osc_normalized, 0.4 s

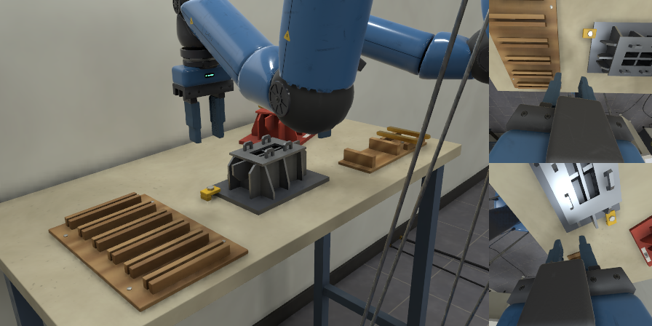R 411 -134 121, 1 1 -100, 97 -25 1, 34. L 450 133 172, 0 0 -100, -17 -99 0, 36. Base. Camera -211 631 438, 70 -62 -37, -68 -74 -4

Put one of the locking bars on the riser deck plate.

[-0.146, -0.616, -0.111, 0.001, 0.006, -0.722, 0.28, 0.000, 0.000, 0.000, 0.000, 0.000, 0.000, 0.23, 0.000, 0.000, 0.000]
